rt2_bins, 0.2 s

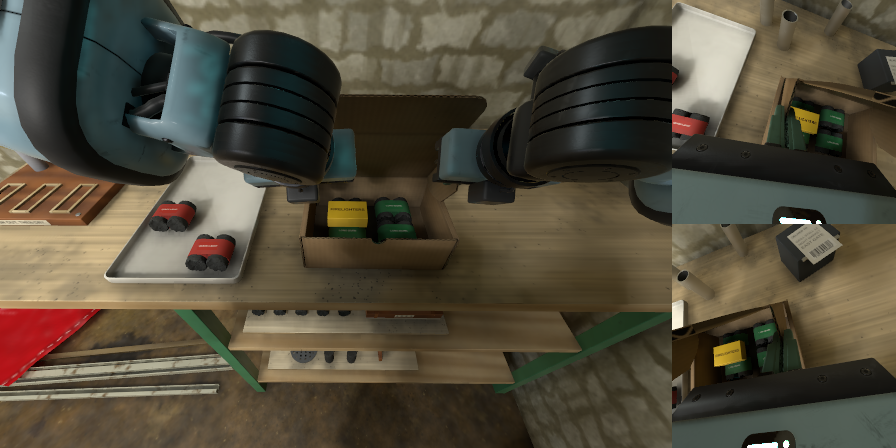R 540 -150 973, 69 1 -72, -2 -100 -4, 2. L 532 58 973, 70 5 -71, 10 -99 4, 2. Base. Head 3 46. Camera 228 4 1195, 69 4 -72, 5 -100 0

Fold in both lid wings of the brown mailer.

0 128 127 128 127 127 129 255 127 128 128 128 127 128 209 128 128 128 128 128
